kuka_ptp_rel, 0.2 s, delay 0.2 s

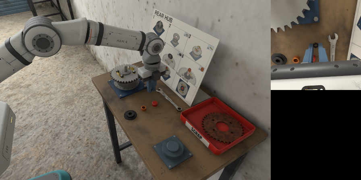R joints 0 60 52 0 68 -97, 782 7 43, 0 0 -100, 99 13 0, 12. Torso joints 483. Base. Camera 498 -594 605, 25 72 -65, 93 -36 -4

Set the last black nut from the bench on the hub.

PTP_REL {A1 -2.21, A2 -2.50, A3 0.87, A4 -0.15, A5 1.87, A6 19.49}
GRIP(9.6)
